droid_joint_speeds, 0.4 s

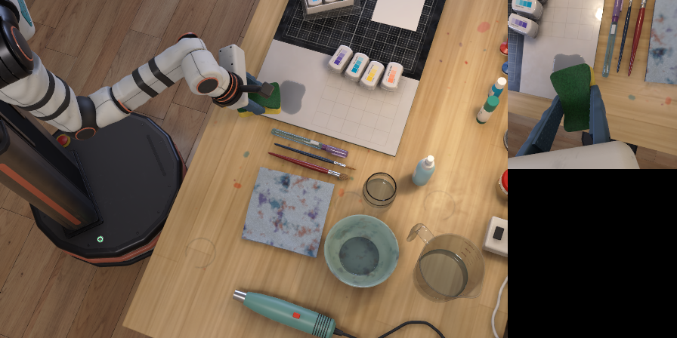R joints 4 4 103 -5 -82 -159, 464 -269 85, 43 -14 -89, -35 -94 -2, 48. Torso joints 812. Camera 302 -843 1351, 7 33 -94, 91 -41 -8

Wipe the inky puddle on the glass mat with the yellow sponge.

[0.50, -0.31, -0.95, -0.32, 0.44, -0.03, 0.59, 0.000]
